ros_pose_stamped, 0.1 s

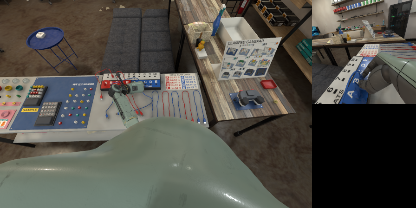R 651 280 60, 66 17 -73, 26 -97 0, 0, tips 21 44 148, 22 72 150, 8 54 75, -13 52 67. Base. Camera 92 14 861, 46 11 -88, 23 -97 0
pose: {position: {x: 0.6512, y: 0.2802, z: 0.0595}, orientation: {x: -0.923, y: -0.120, z: -0.362, w: 0.046}}
gripper: {position: 0.0000}
thumb: {thumb_x: 0.0206, thumb_y: 0.0444, thumb_z: 0.1480}
index: {index_x: 0.0217, index_y: 0.0724, index_z: 0.1503}
middle: {middle_x: 0.0080, middle_y: 0.0540, middle_z: 0.0755}
ring: {ring_x: -0.0134, ring_y: 0.0516, ring_z: 0.0669}
base: {forward: 0.0000, left: 0.0000, turn_left: 0.000}

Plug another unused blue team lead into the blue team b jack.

pose: {position: {x: 0.6517, y: 0.2777, z: 0.0578}, orientation: {x: -0.925, y: -0.116, z: -0.358, w: 0.044}}
gripper: {position: 0.0005}
thumb: {thumb_x: 0.0221, thumb_y: 0.0689, thumb_z: 0.1390}
index: {index_x: 0.0257, index_y: 0.0469, index_z: 0.1403}
middle: {middle_x: 0.0080, middle_y: 0.0540, middle_z: 0.0765}
ring: {ring_x: -0.0134, ring_y: 0.0516, ring_z: 0.0679}
